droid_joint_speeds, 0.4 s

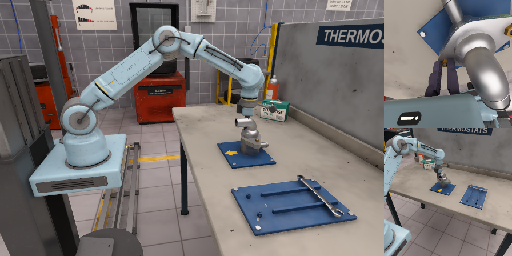R joints -12 50 -30 74 5 74 158, 678 -46 97, 0 1 -100, -35 -94 -1, 12. Torso joints 497. Base. Camera 312 -816 440, 17 90 -39, 98 -19 0

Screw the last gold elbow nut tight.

[0.01, 0.01, 0.00, -0.03, -0.02, 0.04, -0.01, 0.62, 0.000, 0.000, 0.000, 0.000]
